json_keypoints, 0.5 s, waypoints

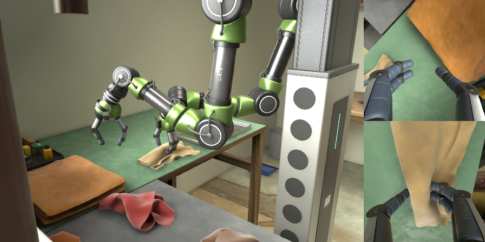R 425 146 30, 0 0 -100, -100 -2 0, 36, tips 0 -36 145, 12 17 146, -12 18 146. L 445 394 132, 0 -1 -100, 68 74 -1, 44, tips 0 31 145, 12 -30 147, -12 -30 146. Base. Camera -468 974 534, 66 -69 -30, -72 -69 -1
{"right": {"points": [426.0, 146.5, 149.7, 453.5, 146.9, 29.6, 397.4, 145.8, 29.8], "thumb": [0.0, -35.7, 144.9], "index": [11.5, 17.4, 145.9], "middle": [-11.5, 17.5, 146.2]}, "left": {"points": [445.4, 394.5, 251.8, 467.0, 417.1, 131.6, 423.8, 370.0, 132.0], "thumb": [0.0, 31.1, 145.4], "index": [11.5, -30.2, 146.5], "middle": [-11.5, -29.6, 146.2]}, "base": [0.0, 0.0, 0.000]}

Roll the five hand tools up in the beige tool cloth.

{"right": {"points": [425.7, 146.6, 154.9, 442.8, 146.7, 34.8, 407.1, 146.0, 35.0], "thumb": [0.0, -28.9, 144.2], "index": [11.5, 11.9, 145.4], "middle": [-11.5, 11.4, 144.9]}, "left": {"points": [445.6, 394.7, 251.5, 467.2, 417.3, 131.3, 423.8, 370.1, 131.7], "thumb": [0.0, 31.4, 145.4], "index": [11.5, -30.1, 146.4], "middle": [-11.5, -29.2, 146.1]}, "base": [0.1, 0.0, 0.000]}
